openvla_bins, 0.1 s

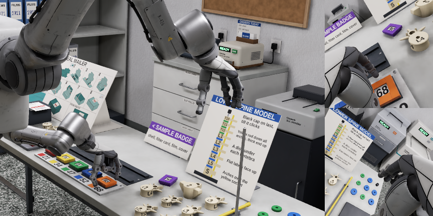R 135 -7 1364, -5 96 29, 77 -15 63, 104, tips 9 -10 133, 25 112 135, 7 113 135, -11 113 131. L -188 243 1786, 2 98 22, -73 17 -66, 46, tips 12 -8 133, 16 -92 133, 7 -47 76, -11 -45 67. Base. Camera 782, 5 -96 -29

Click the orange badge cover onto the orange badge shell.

128 128 128 128 128 128 255 128 128 128 128 128 128 128 128 128 128 128 128 128 128 128 128 128 128 136 128 128 128 128 128 128 128 128 128 128 128 128 128 128 128
